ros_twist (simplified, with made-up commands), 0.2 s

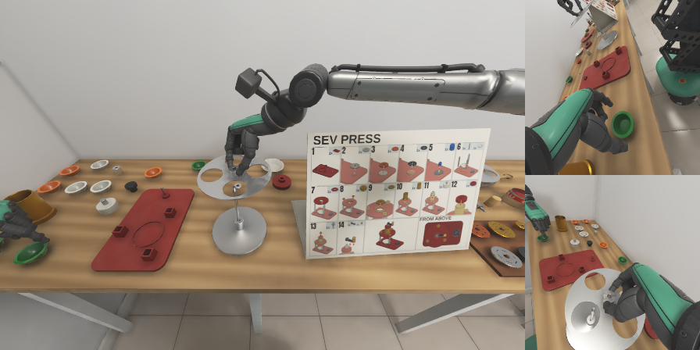R 467 62 197, -24 29 -93, 76 64 0, 10, tips 15 29 124, 15 64 125, 7 45 62, -10 43 56, -22 42 51. L 356 565 55, 0 -2 -100, -34 94 -2, 51, tips 15 -2 125, 17 -93 126, 6 -43 88, -10 -40 66, -22 -39 59. Base. Head 0 32. Camera 149 0 437, 77 0 -64, 0 -100 0

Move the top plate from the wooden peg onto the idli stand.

right_twist: {linear: {x: 0.000, y: 0.000, z: 0.000}, angular: {x: 0.00, y: 0.00, z: 0.00}}
right_gripper: {position: 0.000}
right_thumb: {thumb_x: 0.000, thumb_y: 0.000, thumb_z: 0.000}
right_index: {index_x: 0.000, index_y: 0.000, index_z: 0.000}
right_middle: {middle_x: 0.000, middle_y: 0.000, middle_z: 0.000}
right_ring: {ring_x: 0.000, ring_y: 0.000, ring_z: 0.000}
right_little: {little_x: 0.000, little_y: 0.000, little_z: 0.000}
left_twist: {linear: {x: 0.001, y: 0.001, z: 0.002}, angular: {x: 0.00, y: 0.00, z: 0.00}}
left_gripper: {position: 0.095}
left_thumb: {thumb_x: 0.000, thumb_y: 0.037, thumb_z: -0.008}
left_index: {index_x: 0.017, index_y: -0.031, index_z: -0.006}
left_middle: {middle_x: 0.007, middle_y: -0.215, middle_z: 0.098}
left_ring: {ring_x: 0.000, ring_y: 0.000, ring_z: 0.000}
left_little: {little_x: 0.000, little_y: 0.000, little_z: 0.000}
cmd_vel: {linear: {x: 0.000, y: 0.000}, angular: {z: 0.00}}
head: {pan: 0.00, tilt: 0.00}
